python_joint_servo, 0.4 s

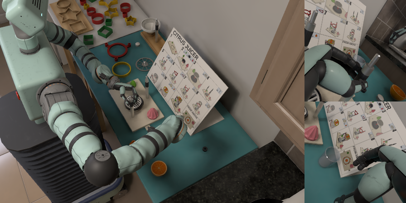R joints -12 106 -1 113 132 -40 -25, 393 -398 992, 0 1 -100, 76 65 0, 65, tips 12 0 104, 17 78 106, 4 78 105. L joints 35 26 -71 111 -10 -25 142, 323 -144 926, -21 -95 -23, -98 22 0, 10, tips 13 -27 104, 19 -49 105, 4 -50 105. Torso joints 282. Base. Camera 33 -878 1999, 28 52 -81, 88 -48 -1
right.servo_j([-0.203, 1.851, -0.024, 1.967, 2.299, -0.699, -0.444])
right.gripper.move(0.065)
right.move_thumb(0.012, 0.000, 0.104)
right.move_index(0.017, 0.078, 0.106)
right.move_middle(0.004, 0.078, 0.105)
left.servo_j([0.615, 0.462, -1.236, 1.941, -0.171, -0.442, 2.480])
left.gripper.move(0.010)
left.move_thumb(0.013, -0.027, 0.104)
left.move_index(0.019, -0.049, 0.105)
left.move_middle(0.004, -0.050, 0.105)
torso.move(0.282)
base.move(0.000, 0.000, 0.000)

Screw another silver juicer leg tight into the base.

right.servo_j([-0.212, 1.857, -0.017, 1.972, 2.298, -0.693, -0.442])
right.move_thumb(0.013, 0.000, 0.104)
right.move_middle(0.004, 0.079, 0.106)
left.servo_j([0.868, 0.541, -1.363, 1.814, -0.102, -0.058, 2.426])
left.gripper.move(0.000)
left.move_thumb(0.016, -0.055, 0.091)
left.move_index(0.016, -0.028, 0.095)
left.move_middle(0.004, -0.038, 0.099)
